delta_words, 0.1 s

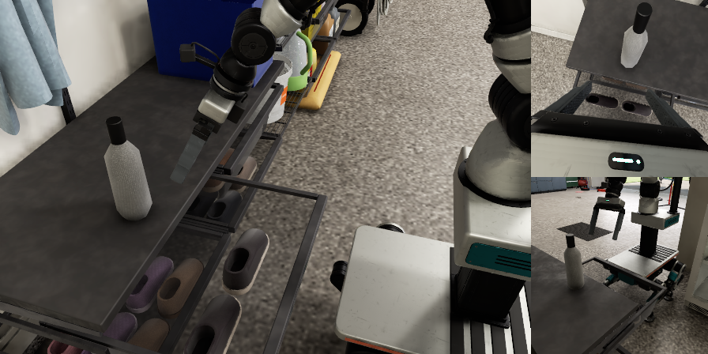R -145 502 709, -47 88 6, 20 4 98, 128. Camera 1320, 0 62 79, 100 0 0

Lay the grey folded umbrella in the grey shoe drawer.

R left 26 down 29 away 26 tipaway 3 ccw 3 tipleft 18
